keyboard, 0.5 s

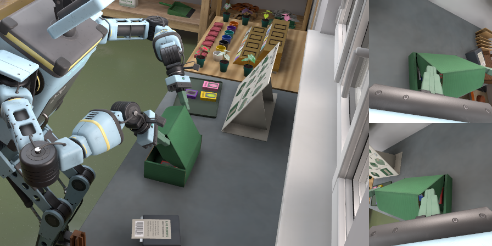R 9 928 1267, 61 72 32, 1 40 -92, 0. L 78 927 1493, 34 72 -61, -51 -40 -76, 0. Base. Camera 1108, 4 55 83, 100 -8 0

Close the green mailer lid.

R> a31 f40 w9 k4 l14 L> a32 f39 w9 k4 l14
